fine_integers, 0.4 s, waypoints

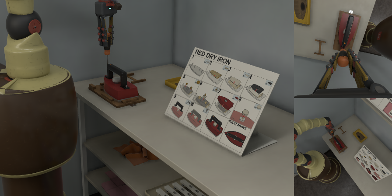R 467 81 237, 1 0 -100, -99 -10 -1, 30. Base. Camera -667 -1412 701, 63 68 -37, 74 -68 1
46733,8098,23698,-23327,21030,-114,3049,0,0,0

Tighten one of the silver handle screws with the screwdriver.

46711,8259,23431,-11352,29236,-11,2153,-6,4,1
